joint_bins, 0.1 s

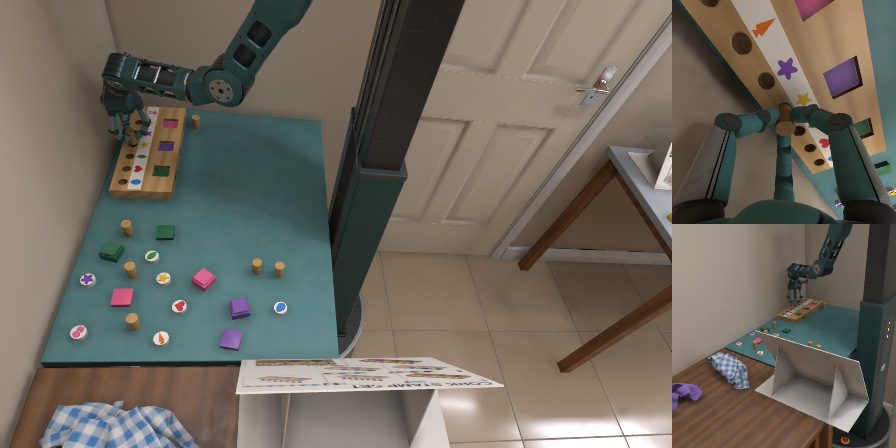R joints 17 20 65 -30 -56 -129, 506 -176 69, -1 0 -100, -55 84 0, 16, tips 0 -15 151, 15 9 151, -15 9 151. Torso joints 814. Base. Camera 129 788 919, -16 -62 -77, -99 5 16

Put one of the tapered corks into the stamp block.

128 129 122 126 132 131 3 128 128 128 128 128 128 128 129 128 128 128 128 128
